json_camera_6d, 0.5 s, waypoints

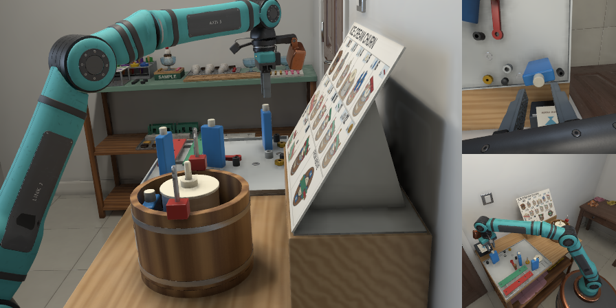R 104 -183 1475, 7 95 32, -7 -31 95, 36. Camera 1284, -7 -95 -32
{"arm": {"position": [0.104, -0.183, 1.475], "rotation": [-0.995, 0.088, -0.045, -0.070, -0.313, 0.947], "gripper": 0.036}}

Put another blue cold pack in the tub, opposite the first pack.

{"arm": {"position": [0.106, -0.144, 1.489], "rotation": [-0.995, 0.088, -0.045, -0.070, -0.313, 0.947], "gripper": 0.036}}
